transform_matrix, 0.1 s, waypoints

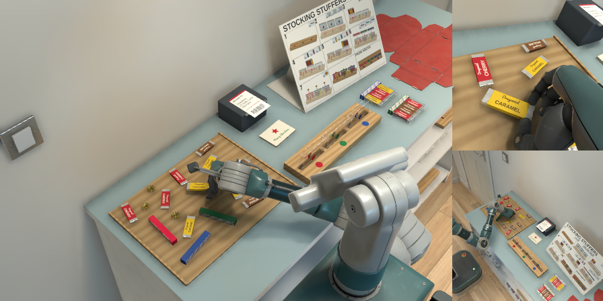R 592 -192 26, 27 22 -94, 64 -77 0, 9, tips 17 30 106, 18 64 108, 6 43 70, -10 40 62, -21 40 56. Base. Camera -89 419 1149, 48 -49 -73, -72 -69 -2
matrix: 0.723 0.638 0.265 0.592 0.600 -0.770 0.216 -0.192 0.342 0.003 -0.940 0.026; gripper: 0.009; thumb: 0.017 0.030 0.106; index: 0.018 0.064 0.108; middle: 0.006 0.043 0.070; ring: -0.010 0.040 0.062; little: -0.021 0.040 0.056
base: 0.000 0.000 0.000

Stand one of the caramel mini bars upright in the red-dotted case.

matrix: 0.618 0.756 0.214 0.585 0.713 -0.654 0.253 -0.198 0.331 -0.004 -0.943 0.072; gripper: 0.000; thumb: 0.017 0.032 0.105; index: 0.019 0.058 0.105; middle: 0.006 0.043 0.067; ring: -0.010 0.040 0.059; little: -0.021 0.041 0.054
base: -0.001 0.000 -0.001
